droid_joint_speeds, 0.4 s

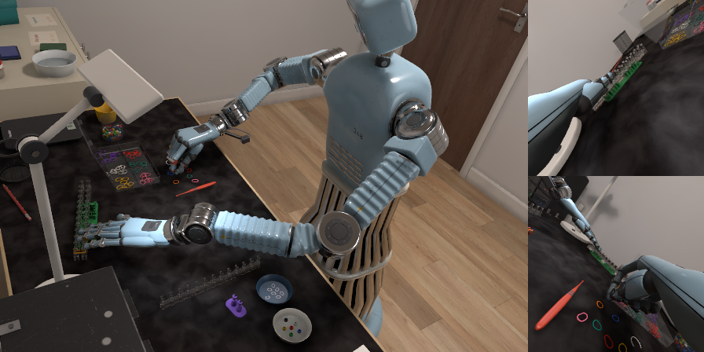R joints -7 63 -9 128 5 -32 54, 495 -268 41, 31 6 -95, 94 17 31, 0, tips 24 88 124, 25 101 127, 7 69 81, -9 63 72, -21 61 63. L joints 62 27 -47 65 57 -35 -4, 709 -37 2, 7 -6 -100, -74 67 -9, 52, tips 58 -141 61, 28 -201 93, 5 -217 95, -21 -205 89, -45 -175 76. Torso joints 290. Camera 914 732 855, -47 -65 -60, -86 50 14

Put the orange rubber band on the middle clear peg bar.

[0.00, 0.00, 0.00, 0.00, 0.00, 0.00, 0.00, 0.91, -0.003, -0.030, 0.006, -0.002, 0.034, 0.000, 0.000, 0.000, 0.000, 0.000, 0.000, 0.000, 0.000, 0.000, 0.000, 0.00, 0.00, 0.00, 0.00, 0.00, 0.00, 0.00, 0.51, 0.000, 0.000, 0.000, 0.000, 0.000, 0.000, -0.002, -0.001, -0.009, 0.000, -0.003, -0.002, 0.000, 0.000, 0.000, 0.000]
